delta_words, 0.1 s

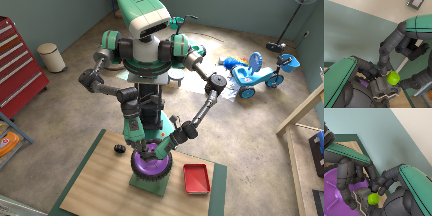R -72 675 355, 0 100 0, 26 0 -96, 26, tips 15 27 124, 24 67 125, 6 67 125, -10 40 66, -21 39 59. L -58 722 352, -81 52 26, 31 0 95, 35, tips 16 -22 124, 23 -72 125, 6 -73 125, -10 -40 66, -21 -39 59. Base. Camera 1018, 3 78 63, 100 -3 0

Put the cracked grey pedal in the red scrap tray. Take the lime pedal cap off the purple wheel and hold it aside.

R down 2 open 4t500498500i500501500m500501500r500500500l500500500 L left 4 down 2 away 1 open 3t500502500i500498500m500499500r500500500l501500500 B500500500
